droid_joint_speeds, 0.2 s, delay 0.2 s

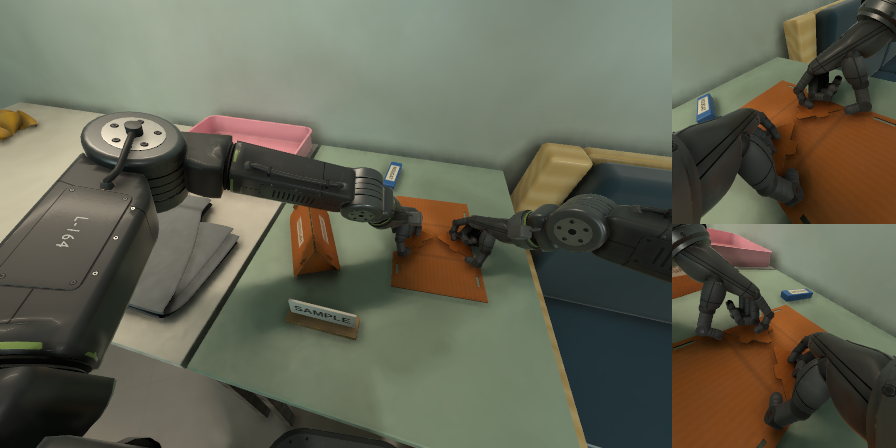R joints 102 66 -116 112 94 -34 33, 495 -194 6, -18 39 -91, 95 31 -5, 29, tips 13 11 91, 13 68 90, 5 37 62, -8 34 55, -18 33 50. L joints 98 18 -110 98 70 -35 78, 500 -104 5, -22 -36 -90, -90 43 5, 29, tips 13 -11 91, 13 -67 90, 5 -37 63, -8 -34 56, -18 -33 50. Torso joints 544. Base. Camera 132 10 435, 69 9 -72, 13 -99 0

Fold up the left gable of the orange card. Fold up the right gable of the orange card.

[0.09, 0.07, 0.07, 0.02, 0.12, -0.14, -0.07, 0.64, 0.000, 0.000, 0.000, -0.001, -0.006, -0.001, 0.000, 0.000, 0.000, 0.000, 0.000, 0.000, 0.000, 0.000, 0.000, 0.09, 0.07, 0.05, 0.07, 0.12, -0.05, -0.07, 0.64, 0.000, 0.000, 0.000, -0.003, -0.002, 0.006, 0.000, 0.000, 0.000, 0.000, 0.000, 0.000, 0.000, 0.000, 0.000, 0.000, 0.000, 0.000, 0.00]
